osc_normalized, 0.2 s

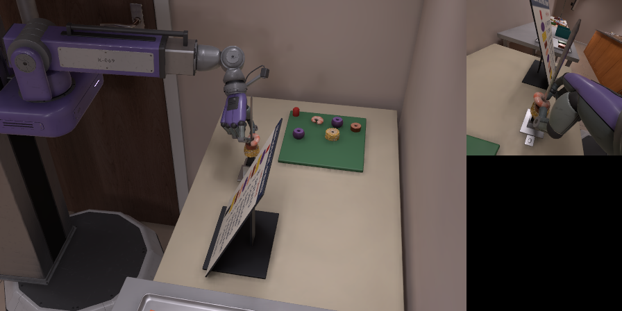R 653 -59 123, 38 -8 -92, -19 -98 1, 2, tips 18 32 103, 18 65 104, 7 33 70, -8 29 64, -17 31 57. Base. Camera 804 -1246 1030, -13 77 -63, 99 15 -3

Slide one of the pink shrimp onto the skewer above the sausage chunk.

[0.001, 0.001, 0.002, 0.000, 0.000, 0.000, 0.95, 0.002, -0.046, 0.051, -0.017, 0.068, 0.069, 0.000, 0.000, 0.020, 0.000, 0.000, 0.000, 0.000, 0.000, 0.000, 0.000, 0.000, 0.000]
